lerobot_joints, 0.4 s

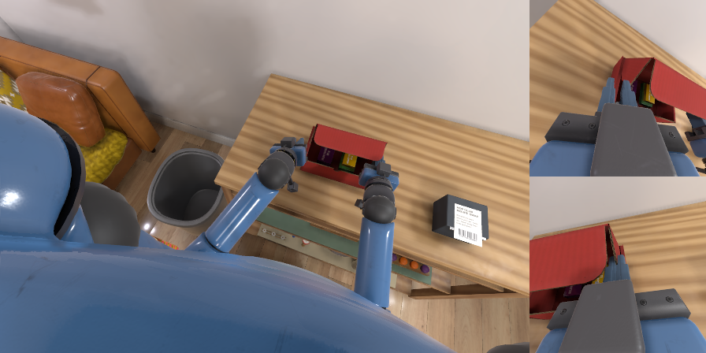R joints -7 -9 110 -13 -32 14, 584 -183 133, 94 -1 -34, -1 -100 0, 2. L joints -25 -7 121 -19 -58 41, 539 70 160, 84 -9 -53, 9 -95 30, 14. Torso joints 646. Base. Camera 89 21 792, 43 15 -89, 33 -94 0
{"right_j1.pos": -6.7, "right_j2.pos": -9.3, "right_j3.pos": 110.1, "right_j4.pos": -12.9, "right_j5.pos": -31.6, "right_j6.pos": 13.7, "right_grip.pos": 2, "left_j1.pos": -24.8, "left_j2.pos": -6.9, "left_j3.pos": 120.5, "left_j4.pos": -18.6, "left_j5.pos": -58.4, "left_j6.pos": 41.0, "left_grip.pos": 15, "t1.pos": 645.8, "forward.pos": 0.0, "left.pos": 0.0, "turn_left.pos": 0.0}

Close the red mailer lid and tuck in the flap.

{"right_j1.pos": -6.7, "right_j2.pos": -9.2, "right_j3.pos": 110.0, "right_j4.pos": -13.0, "right_j5.pos": -32.0, "right_j6.pos": 13.8, "right_grip.pos": 0, "left_j1.pos": -14.3, "left_j2.pos": 13.9, "left_j3.pos": 121.8, "left_j4.pos": 8.7, "left_j5.pos": -98.9, "left_j6.pos": 63.3, "left_grip.pos": 57, "t1.pos": 645.7, "forward.pos": 0.0, "left.pos": -0.1, "turn_left.pos": 0.0}
